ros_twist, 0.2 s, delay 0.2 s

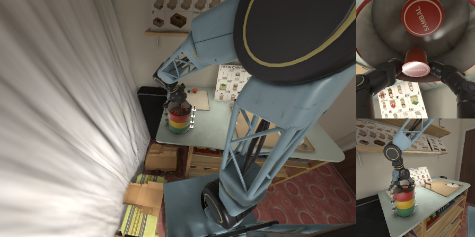R 574 52 185, 22 -39 -89, 86 51 -2, 39, tips 0 -32 176, 30 120 161, 0 30 178, -30 117 162. Base. Camera 18 190 697, 66 -12 -74, -18 -98 0

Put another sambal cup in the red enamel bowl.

twist: {linear: {x: 0.001, y: 0.000, z: -0.025}, angular: {x: -0.01, y: 0.01, z: 0.00}}
gripper: {position: 0.024}
thumb: {thumb_x: 0.000, thumb_y: 0.000, thumb_z: 0.000}
index: {index_x: 0.000, index_y: 0.000, index_z: 0.000}
middle: {middle_x: 0.000, middle_y: 0.000, middle_z: 0.000}
ring: {ring_x: 0.000, ring_y: 0.000, ring_z: 0.000}
cmd_vel: {linear: {x: 0.000, y: 0.000}, angular: {z: 0.00}}
